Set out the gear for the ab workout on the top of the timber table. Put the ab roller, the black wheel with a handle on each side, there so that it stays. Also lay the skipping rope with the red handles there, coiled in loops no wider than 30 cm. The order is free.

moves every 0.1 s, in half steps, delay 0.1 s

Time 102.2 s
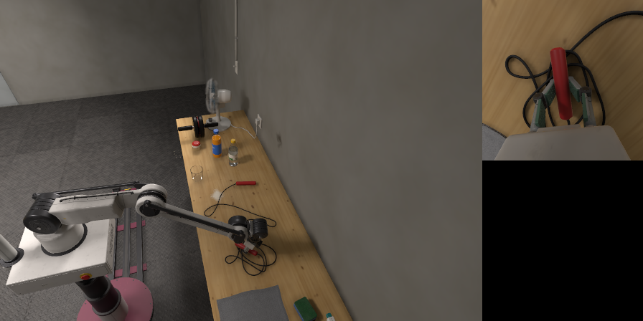C542 R512842449478597513549499587020e413728435

hold
hold
hold
hold
hold
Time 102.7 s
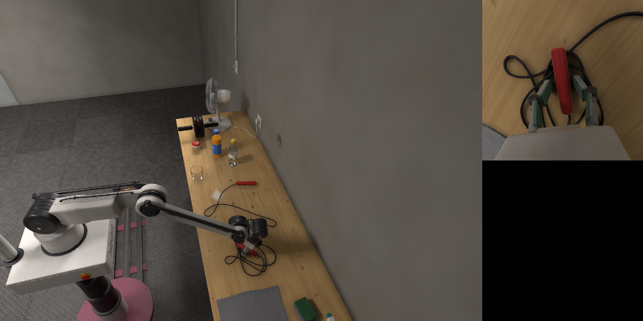C542 R512842449478597513549499587046e413728435

hold
hold
R502486498
R507468497
R509448495
R509432495
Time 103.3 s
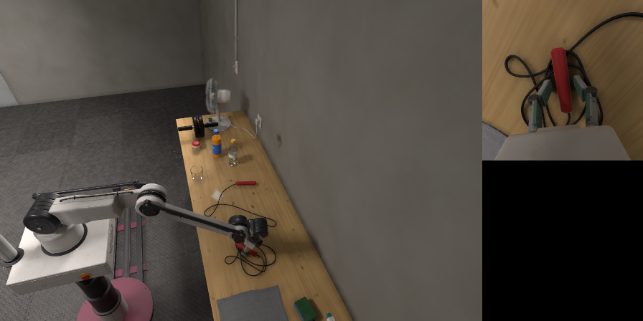C542 R513839449478597513549499587046e413726435

R506408501498500500500
R502392513498498498500
R498402548495494491500
R496430584493488485500
R494466619489486480500
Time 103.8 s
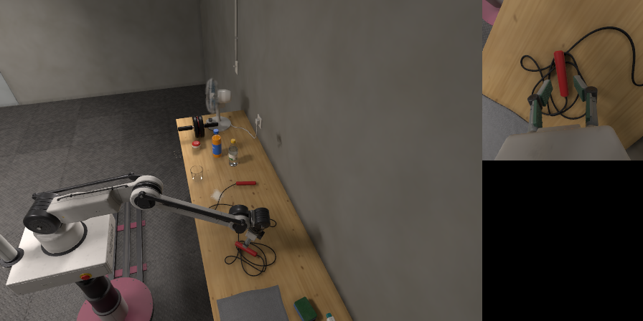C542 R514820453480597511547499588046e409711438

R491490632488484478500
R490504638488482476500
R490508640488482476500
R490510642490482474500
R490508640490482474500
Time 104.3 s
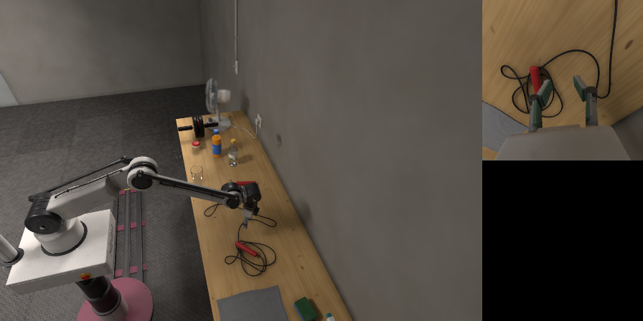C542 R512818481496600501536501593046e403703455

R490508640492480474500
R492508641492480474500
R492508643494480475500
R492508643495482473500
R490508640495482473500
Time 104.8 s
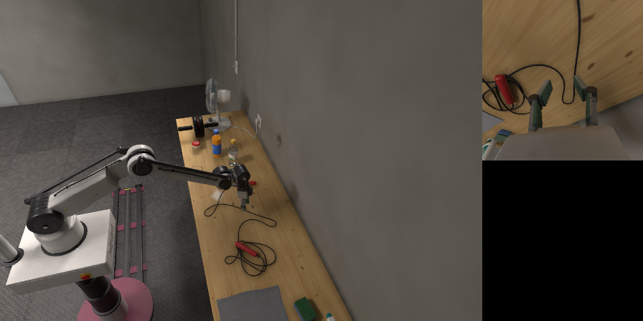C542 R510820511515599496523501597046e397703471

R490508640497480473500
R490508642497480473500
R492508643498480473500
R492508643499480471500
R492508641498480473500
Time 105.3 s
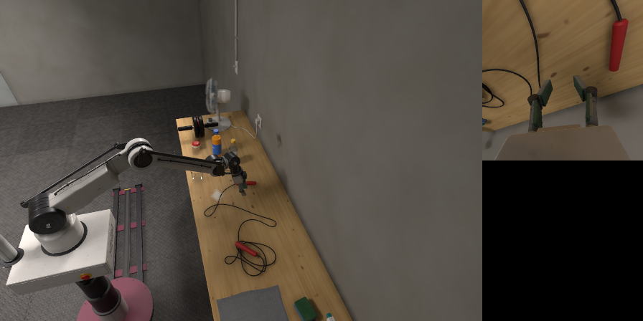C542 R509821541534594496509501600046e392708486

R491508634500482474500
R490506626500484476500
R493506600501486480500
R495502574503488484500
R497502542
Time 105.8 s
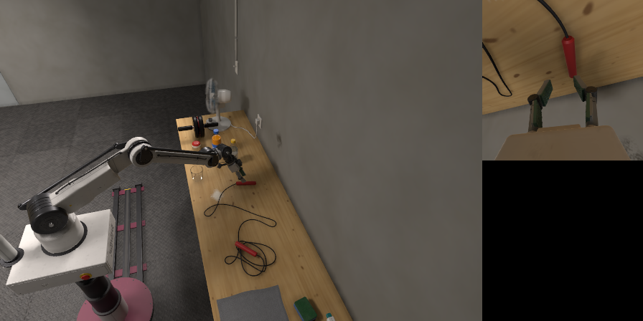C542 R507823567550587501497501600046e387716497

hold
R499500506
R500500502500500500500
hold
hold
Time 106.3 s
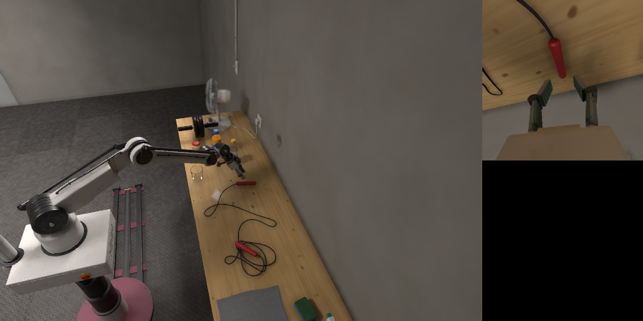C542 R507823571552585503494500600046e386717498

R505518497501500496504
R507536493499500492500
R512560490500500486500
R514572490500500486500
R511568494500500488500
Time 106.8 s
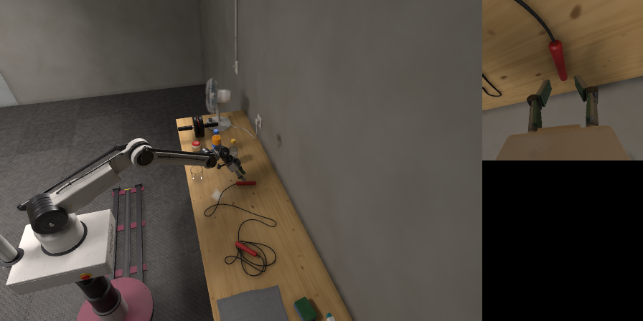C542 R508830570557582503494500600050e387722498

R507558495
R504546499501500496500
R500538498
R500526498
hold
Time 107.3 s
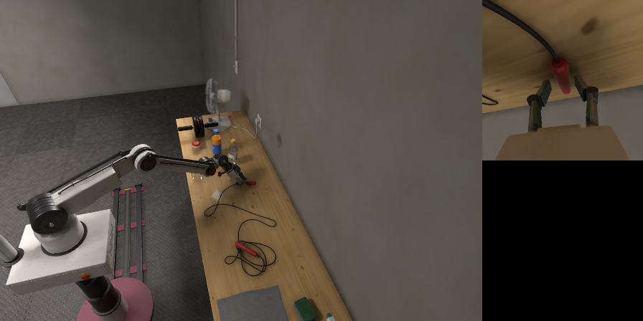C542 R509841569560580503494500600050e388730499

hold
hold
R500500500500500500460
R500500500500500500460
R500500500500500500460
R500500502500500500460
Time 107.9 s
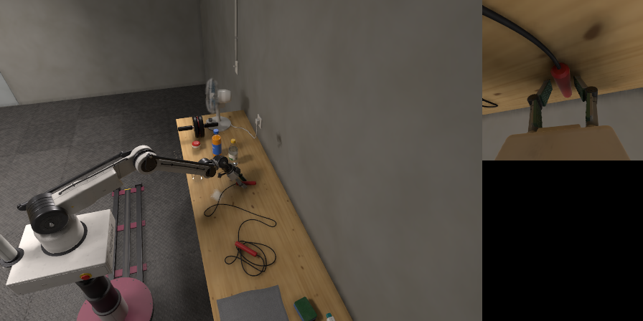C542 R509842569560580503494500600037e388730499

R500500502500500500470
hold
R500498500
hold
hold
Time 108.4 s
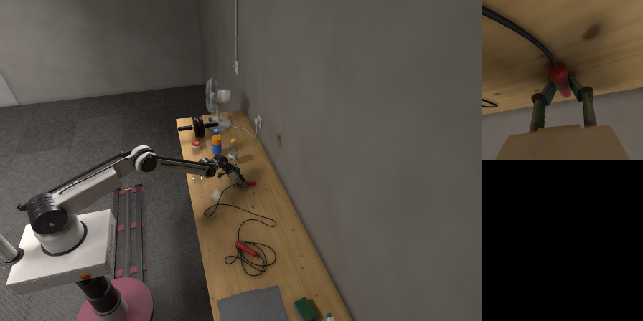C542 R509842569560580503494500600026e388730499

hold
R500484500500500502500
R500466498499500504500
R500446498499500506500
R499432496499500508500
R499410492500500512500
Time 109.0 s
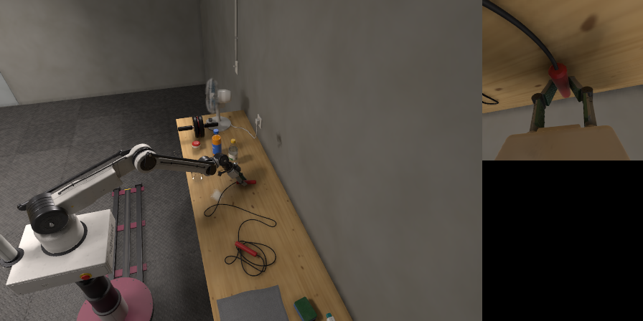C542 R509836569558581503495500600026e388724498

R500388486500500514500
R502370478499498516500
R502364474499494516500
R503362468500490514500
R504364464502490514500
